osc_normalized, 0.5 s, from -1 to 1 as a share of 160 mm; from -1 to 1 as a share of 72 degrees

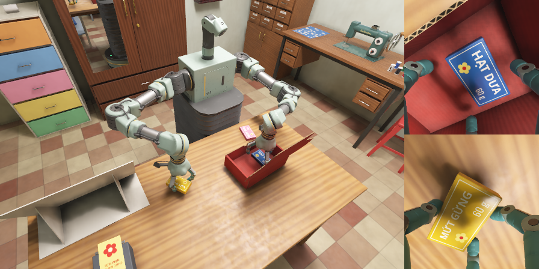R 447 -411 51, 1 0 -100, -50 87 0, 63, tips 0 -50 147, 28 19 146, -29 19 146. L 531 -6 42, 0 0 -100, -3 100 0, 112, tips 0 64 147, 55 -32 147, -55 -32 147. Base. Camera 941 -612 876, -59 37 -71, 53 85 1

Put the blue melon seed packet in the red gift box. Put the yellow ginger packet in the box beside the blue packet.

[0.060, 0.218, 0.289, 0.002, 0.002, -0.074, 0.33, 0.000, 0.000, 0.000, 0.000, 0.000, 0.000, 0.000, 0.000, 0.000, -0.676, 0.232, 0.315, 0.000, -0.003, -0.126, -0.58, 0.000, 0.000, 0.000, 0.000, 0.000, 0.000, 0.000, 0.000, 0.000, 0.000, 0.000, 0.000]
